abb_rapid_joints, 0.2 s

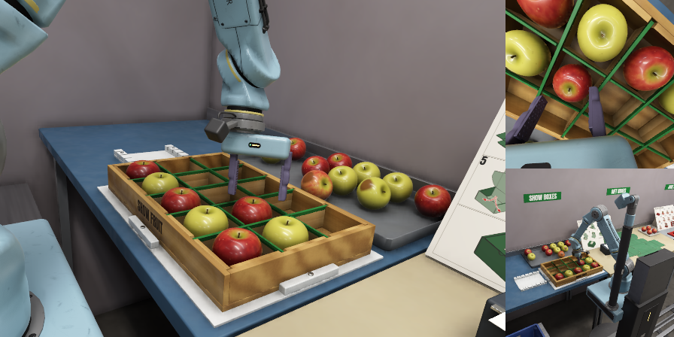R joints -19 33 0 119 -22 48 -29, 439 110 83, -17 -18 -97, -70 71 -1, 68. Torso joints 486. Base. Camera 106 -357 299, 58 75 -30, 80 -59 8
MoveAbsJ [-18.9,32.7,0.4,119.5,-22.4,47.7,-29.3], vmax, fine, tool0;
g_MoveTo 68.3;
Set_torso [485.7];
Set_base [0.0,0.0,0.0];

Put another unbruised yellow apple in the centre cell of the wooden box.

MoveAbsJ [-18.8,33.5,0.1,113.8,-22.5,47.0,-28.7], vmax, fine, tool0;
g_MoveTo 72.0;
Set_base [-0.1,-0.1,0.0];
